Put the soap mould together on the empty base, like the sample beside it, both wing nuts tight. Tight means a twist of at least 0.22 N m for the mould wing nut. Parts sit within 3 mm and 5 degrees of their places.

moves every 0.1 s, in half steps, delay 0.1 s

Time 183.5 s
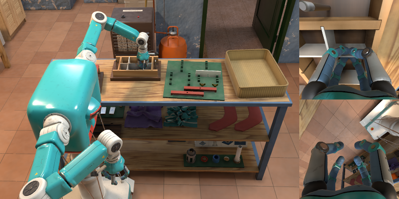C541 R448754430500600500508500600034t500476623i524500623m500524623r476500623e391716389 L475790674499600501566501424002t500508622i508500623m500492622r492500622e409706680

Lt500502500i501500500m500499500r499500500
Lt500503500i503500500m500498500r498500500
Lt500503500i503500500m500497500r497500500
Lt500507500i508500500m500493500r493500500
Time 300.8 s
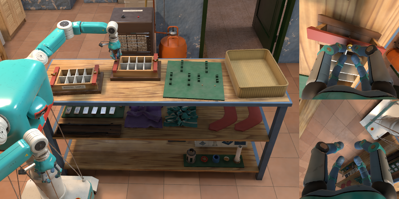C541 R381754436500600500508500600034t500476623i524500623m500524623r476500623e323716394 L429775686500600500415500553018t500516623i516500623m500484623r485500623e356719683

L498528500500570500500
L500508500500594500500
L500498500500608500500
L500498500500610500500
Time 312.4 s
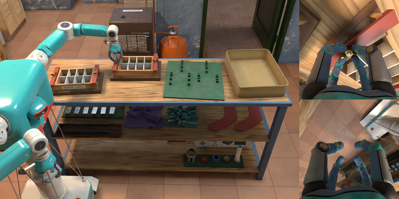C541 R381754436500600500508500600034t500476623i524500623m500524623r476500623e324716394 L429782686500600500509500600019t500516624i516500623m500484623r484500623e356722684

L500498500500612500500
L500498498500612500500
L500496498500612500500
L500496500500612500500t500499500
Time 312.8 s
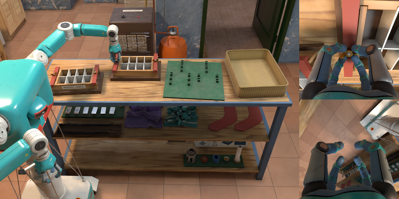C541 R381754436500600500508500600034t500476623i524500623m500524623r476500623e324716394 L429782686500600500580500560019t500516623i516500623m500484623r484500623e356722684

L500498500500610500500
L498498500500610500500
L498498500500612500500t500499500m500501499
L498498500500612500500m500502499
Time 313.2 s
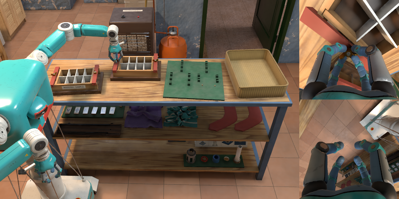C541 R381754436500600500508500600034t500476623i524500623m500524623r476500623e324716394 L429782686500600500596500472019t500516623i516500623m500483624r484500623e356723684

L498498500500610500500
L500498500498612500500
L500496500498612501500
L500496500500610500500
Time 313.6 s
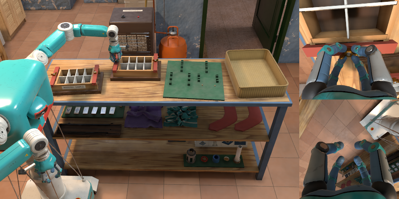C541 R381754436500600500508500600034t500476623i524500623m500524623r476500623e324716394 L429782686500600499544499410018t500515623i516500623m500483623r484500623e356723684

L500498500500610500500m500503499
L500498500500612500500t500501500
L500498500500612500500
L500498500500612500500
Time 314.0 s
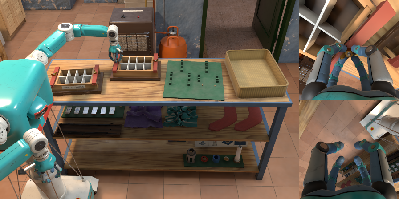C541 R381754436500600500508500600034t500476623i524500623m500524623r476500623e324716394 L429782686500600500473500404018t500515623i516500623m500484623r484500623e356723684

L500494500498600500500
L499476498498548500500
L499458498500488500500t500499500
L500466498502440500500
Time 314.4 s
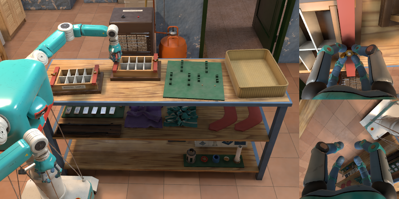C541 R381754436500600500508500600034t500476623i524500623m500524623r476500623e324716394 L429779686500600499423500437019t500516623i516500623m500484623r484500623e356722684

L498486500500412500500m500501500
L500498502500402500500m500499500
L500498502500400500500
L498498500500398500500
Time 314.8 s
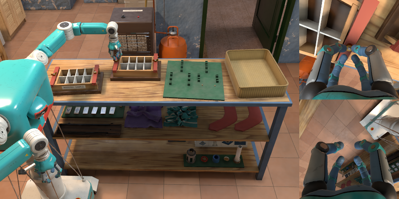C541 R381754436500600500508500600034t500476623i524500623m500524623r476500623e324716394 L429776686500600500467500406016t500515623i516500623m500486623r484500623e356721684

L498498500500398500500e498492500
L498498501502398500500
L500498500502398500500
L498498500500400500500
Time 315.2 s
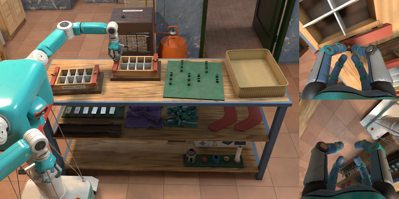C541 R381754436500600500508500600034t500476623i524500623m500524623r476500623e324716394 L429776686500600500550500413017t500515623i516500623m500485623r484500623e356720683

L498498500500400498500
L498498501500398500500
L498498500500398500500
L500496500500400500500
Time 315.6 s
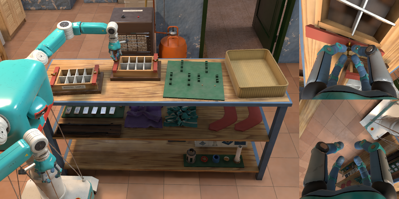C541 R381754436500600500508500600034t500476623i524500623m500524623r476500623e324716394 L429776686500600499592500462017t500515623i516500623m500485623r484500623e356720684

L500496500502400500500
L500498500502398500500
L498498500500398500500
L498498500500398498500
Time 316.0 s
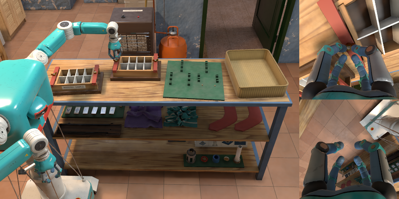C541 R381754436500600500508500600034t500476623i524500623m500524623r476500623e324716394 L429776686500600500593500536017t500515623i516500623m500485623r484500623e356720683

L498498501500406500500
L498498501500442500500
L500496500500478500500
hold
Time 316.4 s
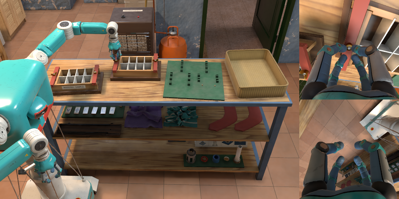C541 R381754436500600500508500600034t500476623i524500623m500524623r476500623e324716394 L429776686500600499555500584017t500515623i516500623m500485623r484500623e356720684

hold
L498520500500518500500
L498538500500538500500
L500530500500566500500
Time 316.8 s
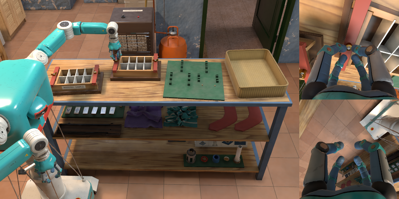C541 R381754436500600500508500600034t500476623i524500623m500524623r476500623e324716394 L429778686500600500557500582017t500515623i516500623m500485623r484500623e356721684

L500508500500592500500
L500498500500604500500
L499498498500606500500m500500501
L498498500498604500500
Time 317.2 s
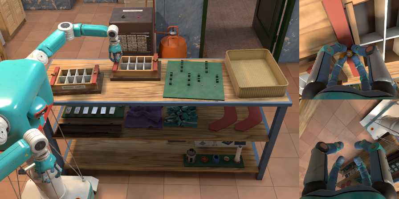C541 R381754436500600500508500600034t500476623i524500623m500524623r476500623e324716394 L429782686500600500594500534018t500516623i516500623m500484623r484500623e356722684

L500498500498604500500
L500498500500606500500
L498498500500606500500
L498498500500604500500
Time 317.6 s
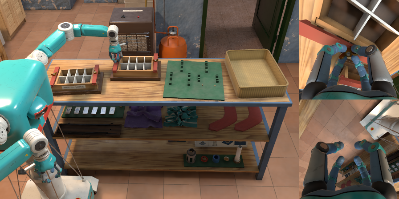C541 R381754436500600500508500600034t500476623i524500623m500524623r476500623e324716394 L429782686500600500591500458018t500515623i516500623m500484624r484500623e356723684

L500498500500606500500m500501499
L500498500500606500500t500501499
L500498500498604500500
L500498500498606500500
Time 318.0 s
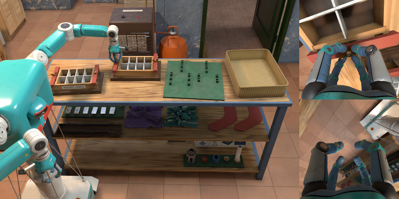C541 R381754436500600500508500600034t500476623i524500623m500524623r476500623e324716394 L429782686500600500534500406019t500516623i516500623m500484623r484500623e356723684

L500498500500606500500
L500496500500606500500t500498499i496500498m500505498r504500498
L500496498500606500500t500494498i491500496m500509496r509500496
L500498498500606500500t500491496i488500494m500514493r513500494
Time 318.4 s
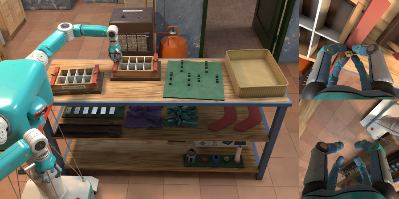C541 R381754436500600500508500600034t500476623i524500623m500524623r476500623e324716394 L428782686500600500449500414020t500517623i514500622m500484623r486500622e356723684

L500498498500600500500i489500495
L500496498498564500500i491500495r509500495
Lt500493497i492500496m500511495r508500496
L500496498500506500500r507500496
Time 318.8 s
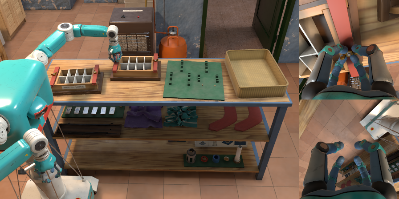C541 R381754436500600500508500600034t500476623i524500623m500524623r476500623e324716394 L428782687500600500412500453018t500516623i513500622m500485623r488500622e355724684

Lt500493497i493500497m500510495r507500497
Lt500494497i494500497r506500497
L500496498500492500500t500501499i502500499m500501498r498500499
L500492498500482500500t500515501i517500502m500486501r483500502
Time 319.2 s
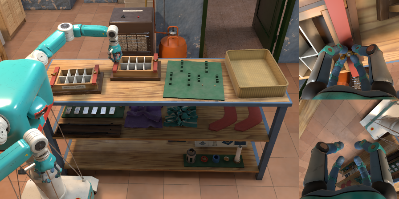C541 R381754436500600500508500600034t500476623i524500623m500524623r476500623e324716394 L428782687500600500411500453019t500517623i513500622m500485623r488500622e356724684

L500488498500476500500t500523501i527500502m500475501r472500502
L500482498500474500500t500523500i526500501m500474500r474500501
L498462500500474500500t500513499r483500500
L498438501500476500500m500492499
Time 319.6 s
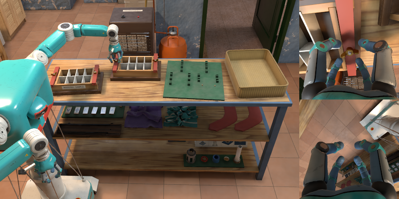C541 R381754436500600500508500600034t500476623i524500623m500524623r476500623e324716394 L429780686500600500421500439058t500537624i534500624m500466624r466500624e356723684

L495414497500482500500t500501500i503500500
L488402491500484500500
L474400479500474500500
L462406468500462500500
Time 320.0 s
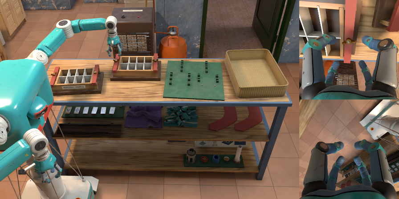C541 R381754436500600500508500600034t500476623i524500623m500524623r476500623e324716394 L427761685500600500433500426070t500542623i542500623m500458623r458500623e354715684

L454414462500454498500
L452422460500450498500
L462442468500460500500
L476460480500472502500
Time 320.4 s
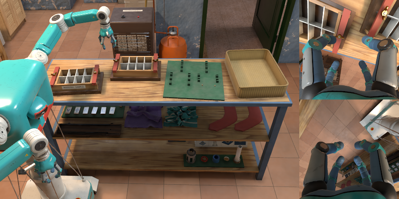C541 R380754436500600500508500600034t500476623i524500623m500524623r476500623e324716394 L417743677501600500461501408070t500542623i542500623m500458623r458500623e346706684

L488480491500486502500
hold
hold
hold
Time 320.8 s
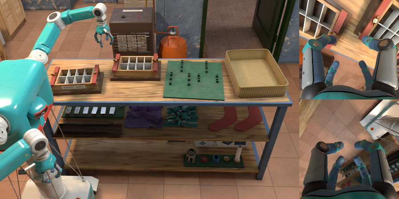C541 R381754436500600500508500600034t500476623i524500623m500524623r476500623e324716394 L415740675500600500470500405070t500542623i542500623m500458623r458500623e345705684

hold
hold
hold
hold
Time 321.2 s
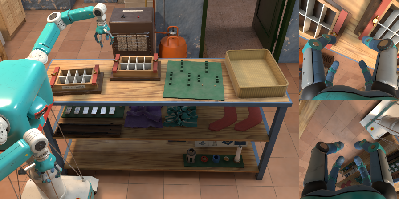C541 R381754436500600500508500600034t500476623i524500623m500524623r476500623e324716394 L415740675500600500470500405070t500542623i542500623m500458623r458500623e345706684

hold
hold
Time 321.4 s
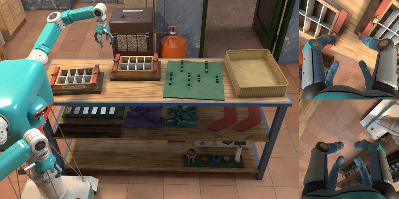C541 R381754436500600500508500600034t500476623i524500623m500524623r476500623e324716394 L415740675500600500469500405070t500542623i542500623m500458623r458500623e345706684

hold
hold
hold
hold
hold
L498496500
done
